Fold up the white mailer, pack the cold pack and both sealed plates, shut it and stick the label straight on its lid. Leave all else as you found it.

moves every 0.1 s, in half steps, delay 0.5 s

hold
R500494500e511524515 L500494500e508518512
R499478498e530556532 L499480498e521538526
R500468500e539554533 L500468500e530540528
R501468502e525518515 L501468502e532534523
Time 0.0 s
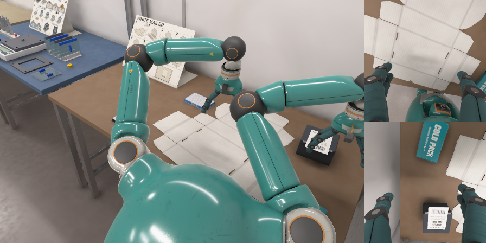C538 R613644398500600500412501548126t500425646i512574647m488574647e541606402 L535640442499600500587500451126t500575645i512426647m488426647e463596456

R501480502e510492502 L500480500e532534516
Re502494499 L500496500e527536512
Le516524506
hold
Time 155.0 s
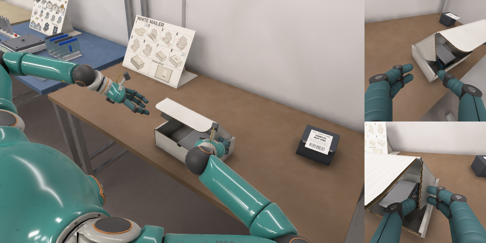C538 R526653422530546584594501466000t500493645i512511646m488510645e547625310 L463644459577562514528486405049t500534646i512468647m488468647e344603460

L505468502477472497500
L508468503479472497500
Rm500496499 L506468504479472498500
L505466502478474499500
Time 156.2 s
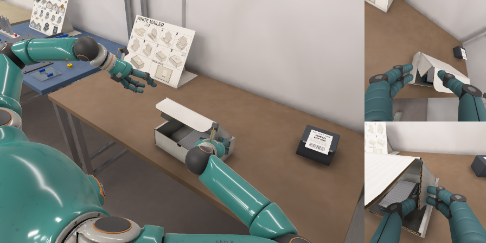C538 R526653422530546583594500466000t500493645i512510646m488508644e547625310 L467622461567569527572447456049t500534646i512468647m488468647e357598464

L538496472482470489500
L538496472482470489500
L538494472482470490500
L536496473482470490500e562488492
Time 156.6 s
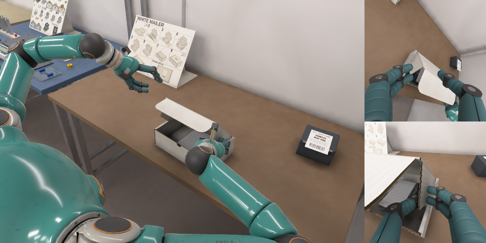C538 R526653422530546583594500466000t500493645i512510646m488508644e547625310 L474619456565569531576437480049t500534646i512468647m488468647e370598467

L535496471482470489500
L535498471482470489500
L535504471482470490500
L537520466487476491500
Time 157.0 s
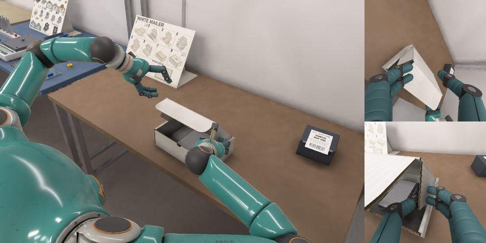C538 R526653422530546583594500466000t500493645i512510646m488508644e547625310 L482618450563569536572431506049t500534646i512468647m488468647e385598467

L539540460494482492500
L537556461498488495500
L533558465500494496500
L520550480503498497500
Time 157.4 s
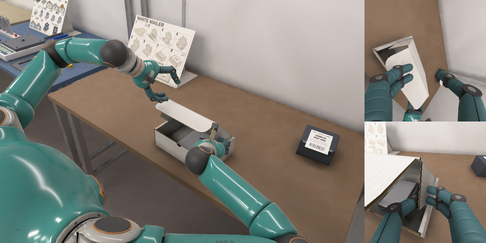C538 R526653422530546583594500466000t500493645i512510646m488508644e547625310 L490618444559569541562428531049t500534646i512468647m488468647e399596464

Rt500510495i500485494m500498499 L509538496
Rt500504498i500495498m500499499 L502522504
Rt500499500i500501500m500501500 Li500497501
Rt500498500i500502500m500502500 Li500496501m500499500
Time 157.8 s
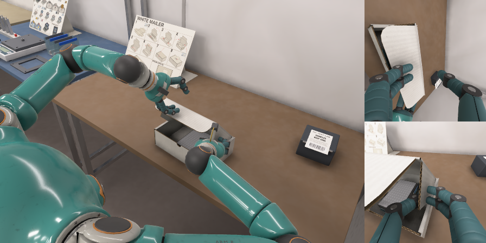C538 R526654422530546583594500466000t500493645i512510646m488508644e547625310 L498627436558568545554427542049t500534646i512468646m488468647e411601461

Rt500497500i500503500m500504500 L501502502i500495502
Rt500496500i500504500m500504500 Li500494502m500498500
Rt500487500i500509500m500510501
Rt500486500i500509500m500508502 Li500493501m500499500
